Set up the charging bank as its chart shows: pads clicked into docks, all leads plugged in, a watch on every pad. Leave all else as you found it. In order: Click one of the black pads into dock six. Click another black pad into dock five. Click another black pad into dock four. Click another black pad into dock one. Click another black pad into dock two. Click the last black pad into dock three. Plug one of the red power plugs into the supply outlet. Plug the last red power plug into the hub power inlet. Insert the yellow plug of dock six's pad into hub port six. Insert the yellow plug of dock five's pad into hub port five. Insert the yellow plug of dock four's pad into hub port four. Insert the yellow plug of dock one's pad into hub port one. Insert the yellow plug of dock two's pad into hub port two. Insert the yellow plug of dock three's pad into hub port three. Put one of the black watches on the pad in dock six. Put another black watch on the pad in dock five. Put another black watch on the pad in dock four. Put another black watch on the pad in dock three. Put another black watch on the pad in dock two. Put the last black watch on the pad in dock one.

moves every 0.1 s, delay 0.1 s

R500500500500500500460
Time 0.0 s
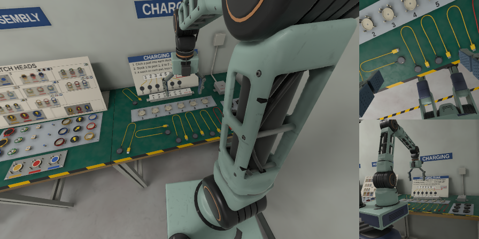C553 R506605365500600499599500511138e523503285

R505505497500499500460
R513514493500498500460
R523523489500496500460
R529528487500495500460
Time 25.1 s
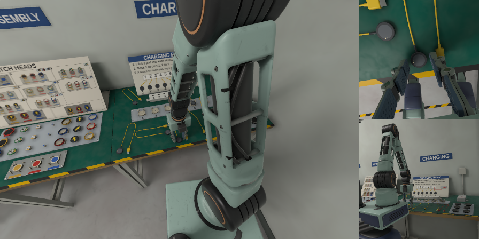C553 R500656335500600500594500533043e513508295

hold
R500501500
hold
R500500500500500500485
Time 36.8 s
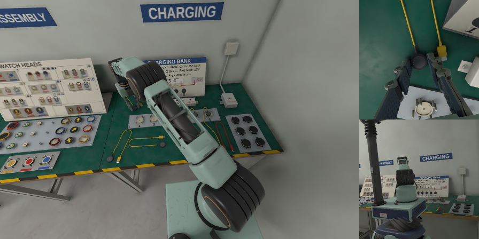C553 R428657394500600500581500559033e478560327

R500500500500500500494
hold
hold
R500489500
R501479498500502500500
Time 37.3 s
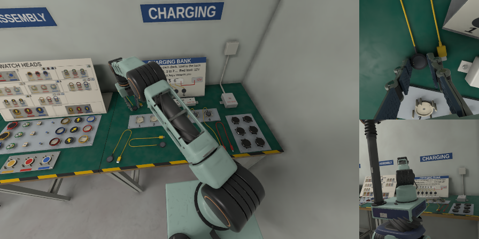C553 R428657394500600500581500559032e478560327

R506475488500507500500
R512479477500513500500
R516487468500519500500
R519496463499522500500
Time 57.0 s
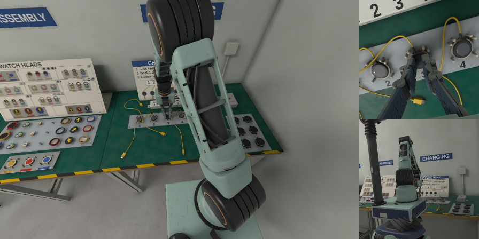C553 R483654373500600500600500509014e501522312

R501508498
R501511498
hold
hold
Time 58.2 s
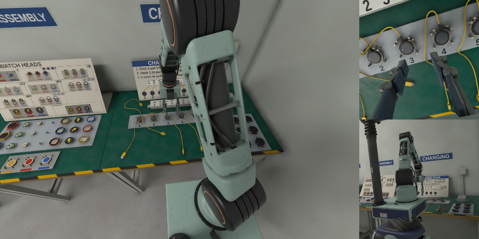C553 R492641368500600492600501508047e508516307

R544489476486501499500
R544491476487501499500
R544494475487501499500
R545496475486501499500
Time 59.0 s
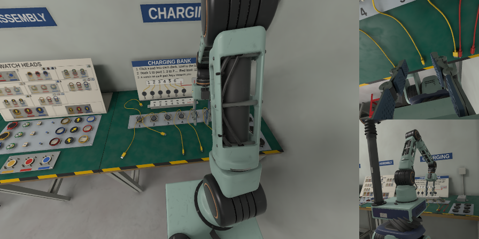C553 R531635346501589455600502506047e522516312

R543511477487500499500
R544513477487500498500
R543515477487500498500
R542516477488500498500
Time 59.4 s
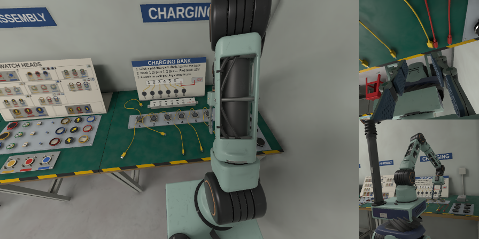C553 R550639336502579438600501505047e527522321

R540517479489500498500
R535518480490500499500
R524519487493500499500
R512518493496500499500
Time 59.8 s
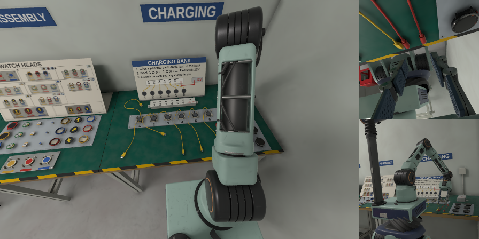C553 R567646327502567426600501504047e534533331

R504511498
hold
hold
hold
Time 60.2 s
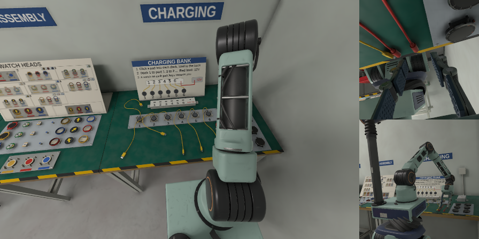C553 R570652325503564423600500504047e536538335

hold
R498507502500497500474
R497513503500495500500
R498514503500496500500
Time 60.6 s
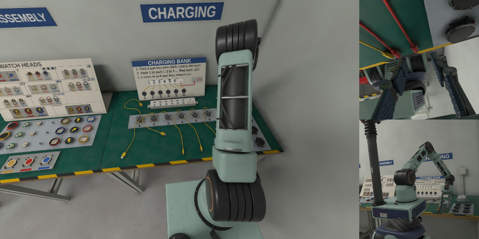C553 R570653325504564423600500506044e535539335

R500511501
R500509500
R500507500
R500505500
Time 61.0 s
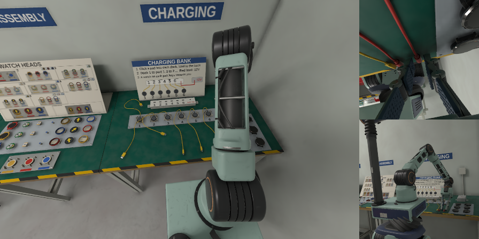C553 R569658326507564423600500509021e534542337

R500504500501500500490
R500504500501500500490
R500504500501500500490
R500504500501500500482
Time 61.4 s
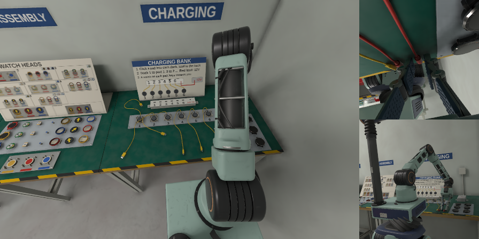C553 R569658326507564423600500509018e535543338

hold
hold
hold
hold
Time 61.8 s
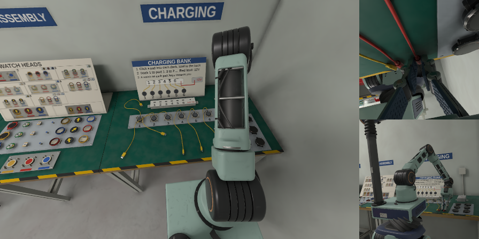C553 R569658326507564423600500509010e535543338

hold
hold
R502490504505500499500
R504476509511501497500
R506464517518502496500
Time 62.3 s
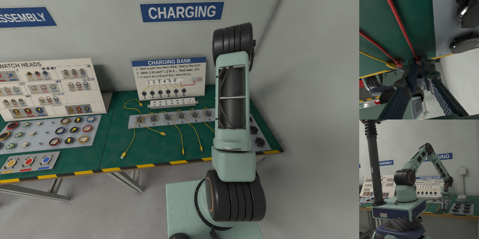C553 R569655327507568427600499509010e534540336

R509462528524503495500
R511470535527503495500
R513478541530504496500
R512485543530504496500
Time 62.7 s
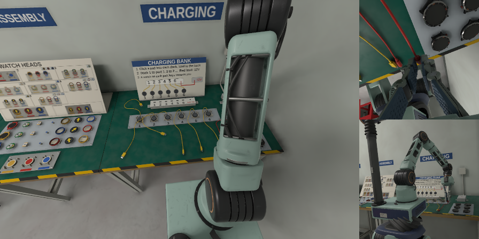C553 R573641340511589456599489502010e533520318

R510489547531505496500
R504494551531505497500
R500498553530504499500
R495501555529503499500
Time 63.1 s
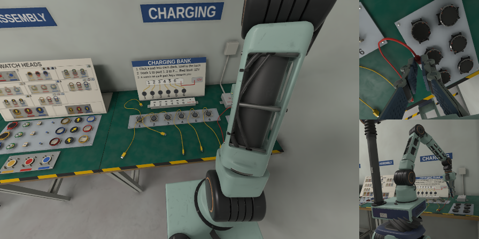C553 R577637361514599499598486489010e534511305

R492504555529503500500
R489507554527504501500
R489509552525503502500
R493510549523503501500
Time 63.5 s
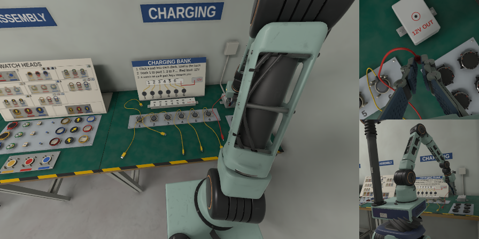C553 R573639385515591538597493479010e537511304

R500508543521503501500
R512505533515501502500
R524502521509500502500
R526502513505500502500
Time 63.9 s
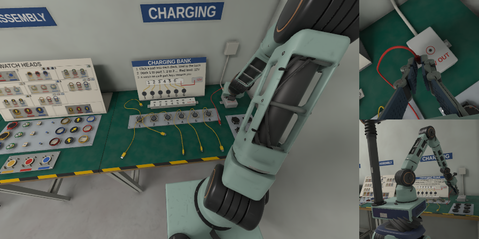C553 R577642402516579559597500474010e553516308

R522502508503500501500
R512501504
R503501501
hold
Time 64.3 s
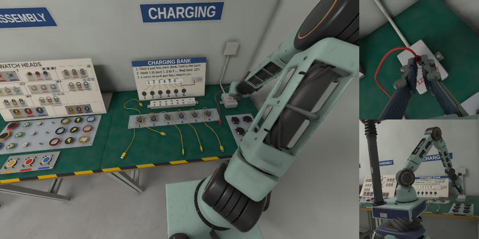C553 R584642405515577562597502474010e564520307

R500501500501500500500
hold
R500500500
hold
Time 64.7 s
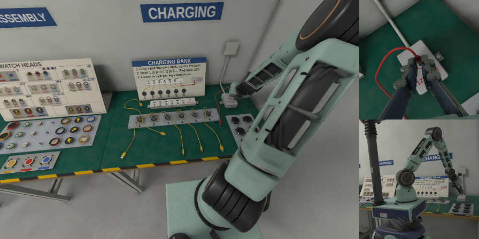C553 R584642405515576563597502474010e565520307

hold
hold
hold
R499505501
R498510501499500501500
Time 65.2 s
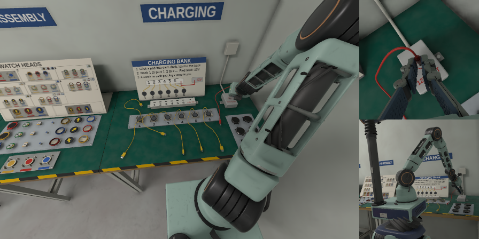C553 R584642405515576563597502474010e565520307

R499510501
R500506501
R500504500
R500504500
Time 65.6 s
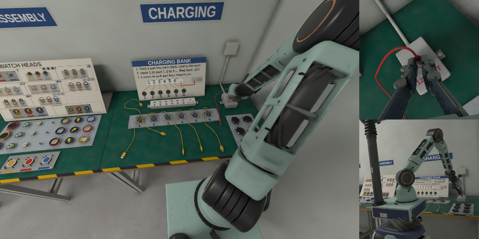C553 R584646405514577562597503474010e566522309

R500505499
R500507499
R500509499
R499511498
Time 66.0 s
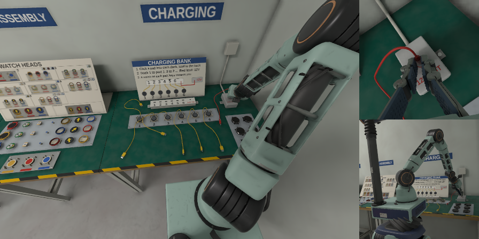C553 R584647406514576563597503474010e568523310

R499514498
R499516497
R499515497
hold
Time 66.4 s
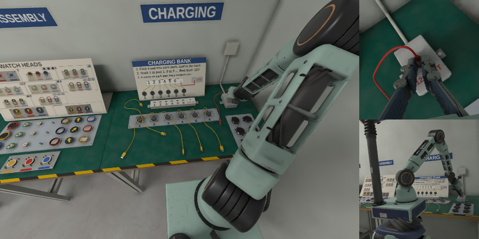C553 R584649406515575564597502474010e569524311

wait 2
R499507498
R499502499497500502513
R499501499
hold
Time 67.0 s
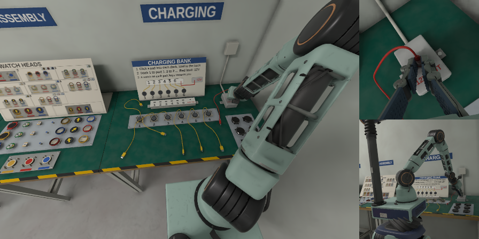C553 R584649405514576563597503474010e569524310

R500500500499500500500
hold
hold
R500490494
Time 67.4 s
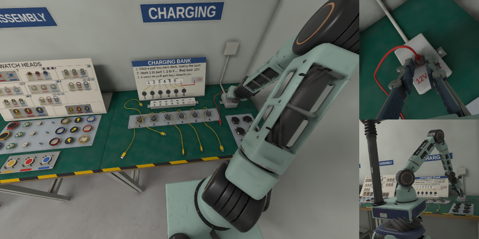C553 R583649405514577562597503475023e568524310

R498478486499500500525
R493470479494499500500
R490471476487499501500
R488478478482498502500
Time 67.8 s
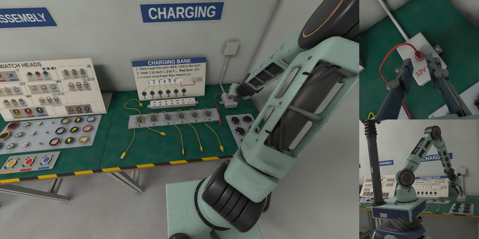C553 R582641399514579559597502475033e562517304

R488485481479498502500
R489491481476499502500e470499510
R488495480473499503500e483507517
R489500479471498503500
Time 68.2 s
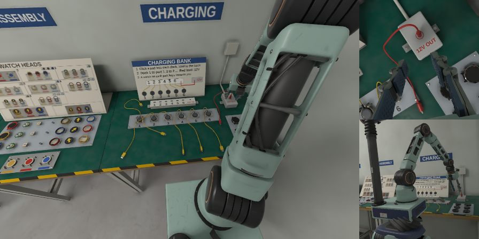C553 R577634390509594534597499478048e545512304

R488504480470497504500
R488508480469498504500
R489513481469498505500
R488516482470497505500
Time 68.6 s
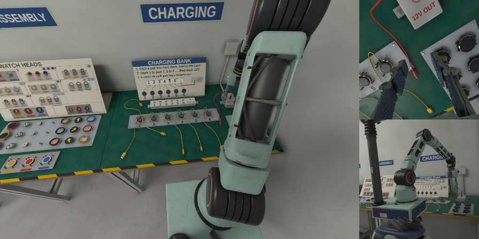C553 R572634381503600491598496482048e543520317

R489518482470497506500
R489520482470498506500
R490523483471498506500
R491524485476498505500
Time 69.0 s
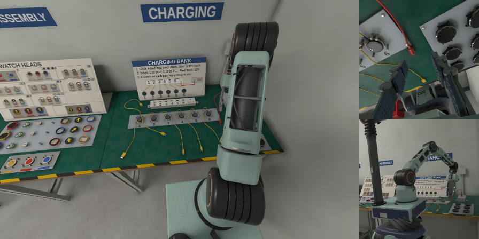C553 R567641373495586449599498487048e545541335

R494523489483499503500
R496519494490499502500
R498510497
hold
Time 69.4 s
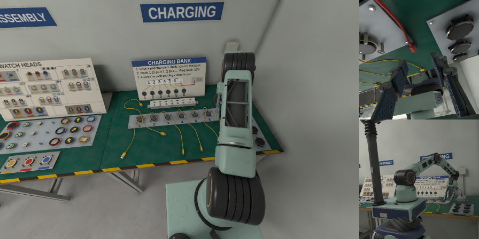C553 R564650369493569428599500490048e547562345

hold
hold
R499500499509500499497
R499498498519500498500
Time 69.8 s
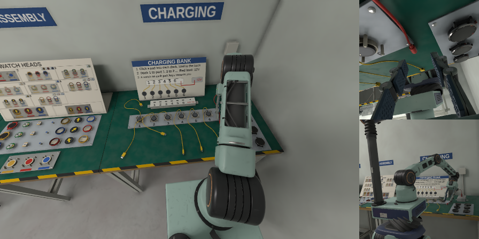C553 R564651369493568427600500490048e547562345

R498495496528500498500
R497496496532499497500
R497494495534499497500
R497494495533500497500
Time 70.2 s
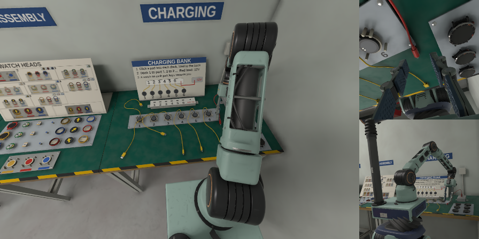C553 R563650367496591458600500490045e543534330

R498496496527500497500
R499497497519500498500
R499499499510500500500
hold
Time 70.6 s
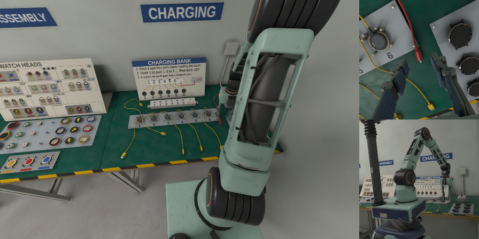C553 R562648365500600497600500491045e542515310

R500501500500500500500
hold
R500501499500500500479
R500508496
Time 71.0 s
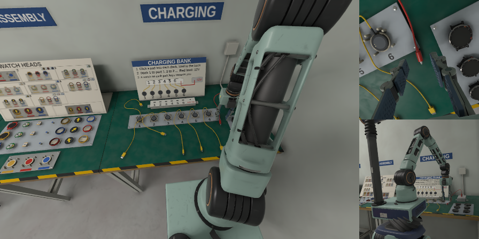C553 R562648365500600500600500491045e542514309

R499517494500499500500
R499519494
R500514498
R500512499
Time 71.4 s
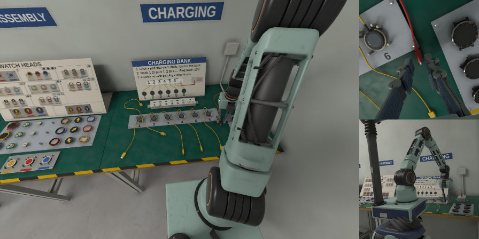C553 R562654363500600500600500492024e543516311

R500511500
R500506500
R500502500
hold
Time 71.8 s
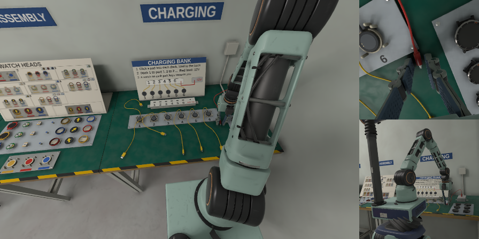C553 R562658363500600500600500492024e544518314

R500500500500500500476
hold
hold
hold
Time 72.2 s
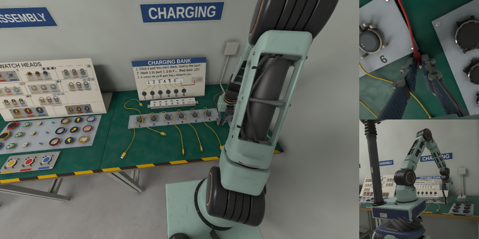C553 R562658363500600500600500492011e544518314

hold
hold
hold
hold
R501490498500495500500
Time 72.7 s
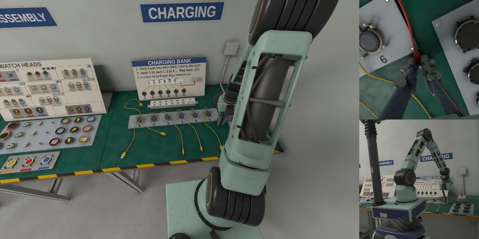C553 R562658363500600500600500492010e544518314

R503481495500489500500
R506484491500480500500
R509494487499472500500
R511499487499468500500
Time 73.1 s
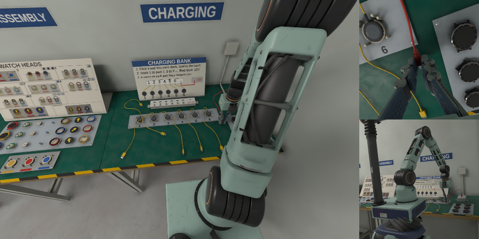C553 R563653361500600501600500509010e545514309

R509502487500470500500
R506508490500478500500
R504512494500487500500
R502511498500494500500
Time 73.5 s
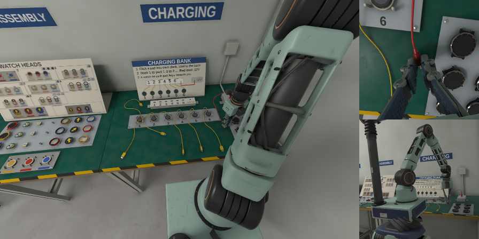C553 R567654356500600500587500549010e550514306

R501507499
R500505500500500499500
R500504500500500499516
R500502500500500500500
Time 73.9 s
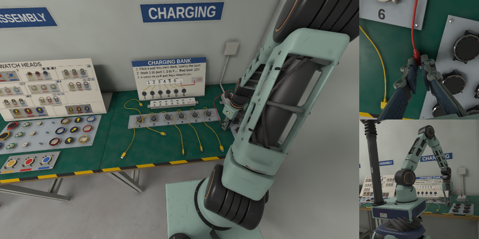C553 R567658355500600500584500554010e552515308

hold
hold
hold
hold
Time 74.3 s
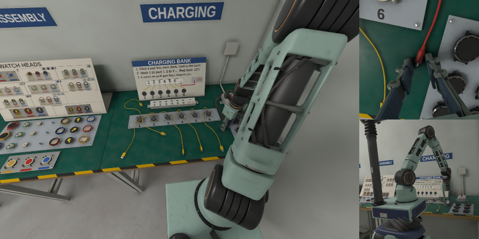C553 R567658355500600500584500554026e552516308

hold
hold
R500490500499500500500
R500480500497500498521
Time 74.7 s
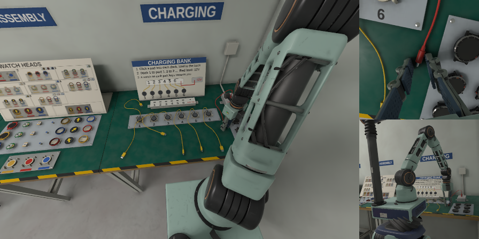C553 R567658355500600500584500554026e552516308

R498482502490500494500
R496490504483500489500
R497497506479500486500
R497500505477500485500
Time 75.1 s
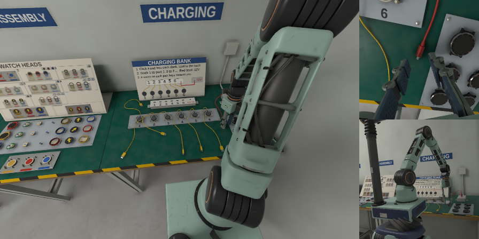C553 R567651356508599486584500554045e545516311

R497501505477500485500
R497501505477500485500
R497501505478499485500
R497502504481499487500
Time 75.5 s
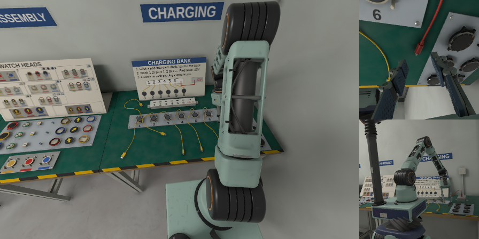C553 R565651358528584454585501553047e534530328

R497501503485500490500
R499501502489500492500
R499501501494500496500
hold
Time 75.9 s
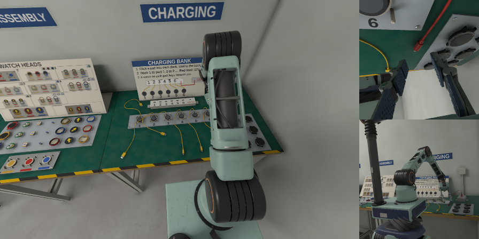C553 R564651359540566437584500554047e528546339

hold
hold
R501500501500506500500
R503500501500514500500
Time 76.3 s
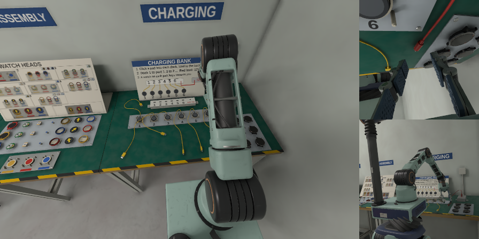C553 R564651359541565436584500554047e528547340

R505501502501520500500
R504501503501523501500
R504500502500524501500
R504500502499523500500
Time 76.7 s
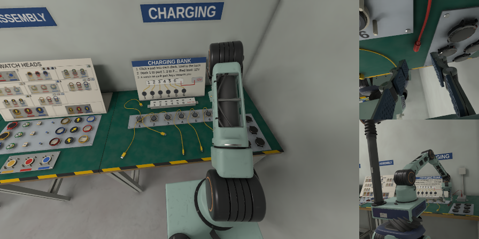C553 R566651361522565427596500529047e535553343

R503500502499519500500
R502501501499513500500
R501501500500507500500
hold
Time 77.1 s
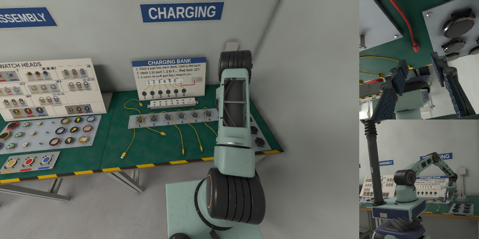C553 R567651361500564423600500501047e544559344

hold
hold
R500507501500500500474
R500513501500501500500
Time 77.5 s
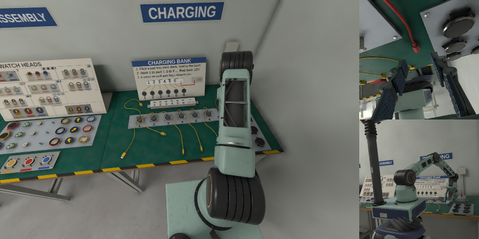C553 R567651361499564424600500499047e545559344

R500514500
R500511500500501500500
R500508500
R500507500
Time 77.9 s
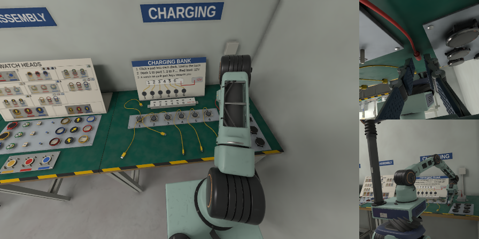C553 R567656362498564423600500497021e545563346

R500504500
hold
hold
R500502500500500500490
R500502500500500500490
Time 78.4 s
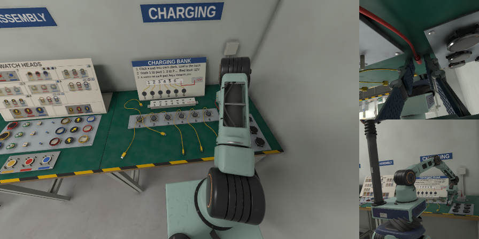C553 R567658362498564423600500497021e546565346

R500502500500500500490
R500501500501500500494
R500501500501500500494
R500501500500500500494
